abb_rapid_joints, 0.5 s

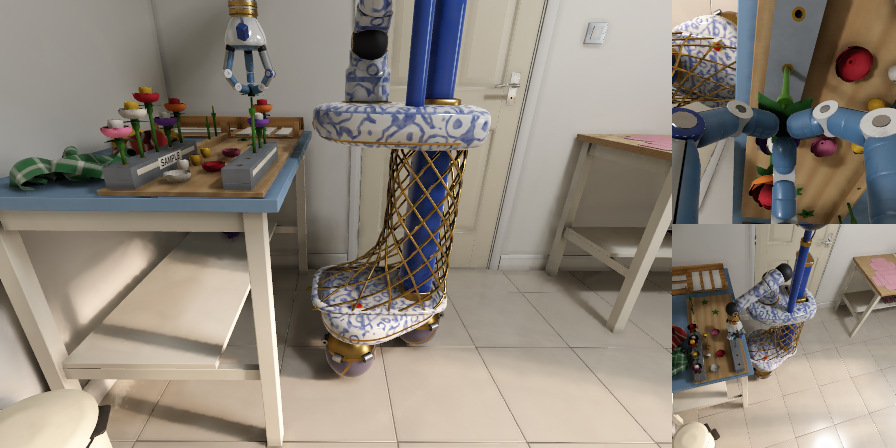R joints -96 40 -67 108 41 61 32, 357 304 995, 0 -3 -100, 94 -34 1, 10, tips 0 -13 133, 10 5 133, -12 7 133. Torso joints 573. Base. Camera 167 1120 1015, -1 -92 -39, -100 1 1
MoveAbsJ [-95.5,40.4,-66.6,108.4,40.7,61.5,32.1], vmax, fine, tool0;
g_MoveTo 9.5;
Set_thumb [0.0,-12.9,133.1];
Set_index [10.3,5.3,132.6];
Set_middle [-11.8,7.2,133.1];
Set_torso [572.9];
Set_base [0.0,0.0,0.0];

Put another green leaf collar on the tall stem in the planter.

MoveAbsJ [-92.5,42.1,-63.4,110.0,43.1,57.9,29.4], vmax, fine, tool0;
g_MoveTo 0.0;
Set_thumb [0.0,-8.9,130.8];
Set_index [6.8,4.2,130.1];
Set_middle [-5.8,4.2,129.1];
